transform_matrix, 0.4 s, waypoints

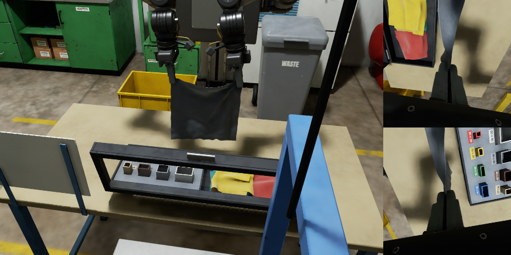R 496 -127 333, 0 10 -100, 100 -3 0, 2. L 503 114 338, 3 20 -98, -99 13 -1, 2. Base. Camera 1513 84 884, -80 -11 -60, -14 99 0
right matrix: 0.030 1.000 0.005 0.496 0.995 -0.030 0.096 -0.127 0.096 0.002 -0.995 0.333; gripper: 0.002
left matrix: -0.126 -0.992 0.033 0.503 -0.971 0.130 0.201 0.114 -0.203 -0.007 -0.979 0.338; gripper: 0.002
base: 0.000 0.000 0.000

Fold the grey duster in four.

right matrix: 0.021 1.000 0.000 0.504 0.999 -0.021 0.037 -0.135 0.037 -0.001 -0.999 0.333; gripper: 0.000
left matrix: -0.020 -1.000 0.000 0.509 -0.979 0.020 0.205 0.112 -0.205 0.004 -0.979 0.334; gripper: 0.000
